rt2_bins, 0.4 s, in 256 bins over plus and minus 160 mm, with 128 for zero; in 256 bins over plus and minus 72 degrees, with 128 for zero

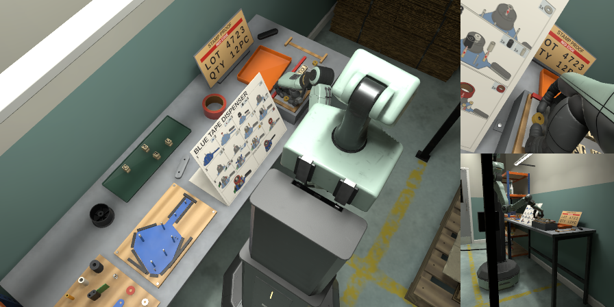R 515 354 938, 1 0 -100, 21 98 0, 11, tips 21 34 128, 24 76 130, 8 53 81, -13 48 73. Base. Camera -448 -60 2296, 40 30 -87, 56 -83 -2

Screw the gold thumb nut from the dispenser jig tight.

0 128 129 128 128 128 188 236 128 129 128 128 127 128 128 128 135 128 128 133 128 128 128
